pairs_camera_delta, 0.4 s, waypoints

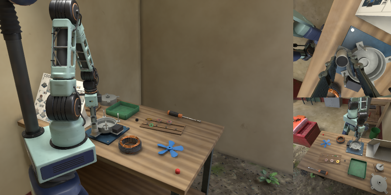R -284 141 1304, 1 92 39, -16 -39 91, 33. Base. Camera 742, 0 -92 -39

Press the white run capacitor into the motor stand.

position x=+0 y=+4 z=+2 rotation rx=+0.0 ry=+0.1 rz=+0.1 grip=-10 | base forward=+0 left=+0 turn_left=+0.0
